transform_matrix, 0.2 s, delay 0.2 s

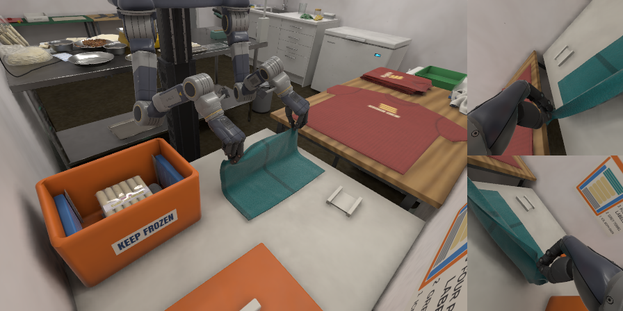R 583 -140 135, 11 -6 -99, 92 38 8, 0, tips 15 42 123, 25 45 124, 6 53 127, -10 43 56, -22 42 51. L 554 182 134, 2 23 -97, -97 -24 -8, 0, tips 13 -36 125, 24 -48 124, 6 -51 126, -10 -43 56, -22 -41 51. Base. Camera 1039 -481 597, -62 47 -62, 57 82 5
right matrix: -0.374 0.921 0.109 0.583 0.922 0.382 -0.062 -0.140 -0.099 0.077 -0.992 0.135; gripper: 0.000; thumb: 0.015 0.042 0.123; index: 0.025 0.045 0.124; middle: 0.006 0.053 0.127; ring: -0.010 0.043 0.056; little: -0.022 0.042 0.051
left matrix: 0.249 -0.968 0.019 0.554 -0.943 -0.238 0.231 0.182 -0.220 -0.075 -0.973 0.134; gripper: 0.000; thumb: 0.013 -0.036 0.125; index: 0.024 -0.048 0.124; middle: 0.006 -0.051 0.126; ring: -0.010 -0.043 0.056; little: -0.022 -0.041 0.051
base: 0.000 0.000 0.000

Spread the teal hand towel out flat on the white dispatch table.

right matrix: -0.376 0.924 0.067 0.519 0.921 0.381 -0.079 -0.147 -0.099 0.032 -0.995 0.073; thumb: 0.018 0.068 0.110; index: 0.019 0.035 0.119; middle: 0.005 0.034 0.117; little: -0.021 0.041 0.052
left matrix: 0.238 -0.971 -0.034 0.488 -0.946 -0.240 0.219 0.178 -0.221 -0.020 -0.975 0.073; thumb: 0.019 -0.069 0.109; index: 0.020 -0.037 0.120; middle: 0.005 -0.034 0.116; ring: -0.010 -0.044 0.056; little: -0.021 -0.041 0.051
